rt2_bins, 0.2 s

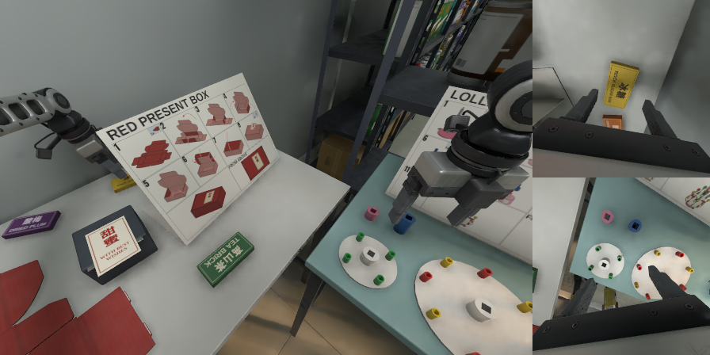R 349 -260 172, 0 0 -100, 0 -100 0, 92. L 572 471 66, 15 -18 -97, 75 66 0, 78. Base. Head 3 43. Camera 122 4 466, 73 4 -69, 5 -100 0

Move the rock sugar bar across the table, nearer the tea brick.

0 128 128 128 128 128 128 43 134 122 110 128 127 130 85 128 128 128 128 128
